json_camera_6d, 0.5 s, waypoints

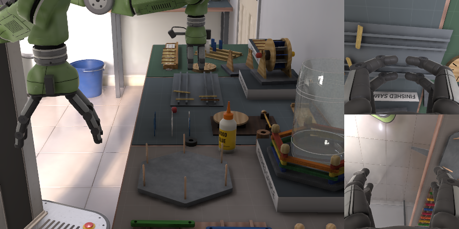R -219 41 876, 1 92 38, 99 -5 10, 126, tips 18 -74 147, 18 74 147, -18 74 147, -18 -74 147. L 78 -153 1514, 1 92 39, 0 -39 92, 13, tips 18 14 130, 18 -14 131, -18 -15 130, -18 15 131. Base. Camera 503, -1 -92 -39
{"right": {"position": [-0.219, 0.041, 0.876], "rotation": [-0.108, -0.380, 0.919, 0.994, -0.050, 0.096], "gripper": 0.126, "thumb": [0.018, -0.074, 0.147], "index": [0.018, 0.074, 0.147], "middle": [-0.018, 0.074, 0.147], "ring": [-0.018, -0.074, 0.147]}, "left": {"position": [0.078, -0.153, 1.514], "rotation": [-1.000, 0.007, -0.002, -0.005, -0.394, 0.919], "gripper": 0.013, "thumb": [0.018, 0.014, 0.130], "index": [0.018, -0.014, 0.131], "middle": [-0.018, -0.015, 0.130], "ring": [-0.018, 0.015, 0.131]}, "base": [0.000, 0.000, 0.000]}

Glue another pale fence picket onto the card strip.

{"right": {"position": [-0.219, 0.041, 0.876], "rotation": [-0.108, -0.379, 0.919, 0.994, -0.051, 0.096], "gripper": 0.126, "thumb": [0.018, -0.074, 0.147], "index": [0.018, 0.074, 0.147], "middle": [-0.018, 0.074, 0.147], "ring": [-0.018, -0.074, 0.147]}, "left": {"position": [0.102, -0.089, 1.410], "rotation": [-1.000, 0.016, -0.008, -0.013, -0.386, 0.922], "gripper": 0.013, "thumb": [0.018, 0.014, 0.130], "index": [0.018, -0.015, 0.130], "middle": [-0.018, -0.015, 0.130], "ring": [-0.018, 0.014, 0.131]}, "base": [0.000, 0.000, 0.000]}
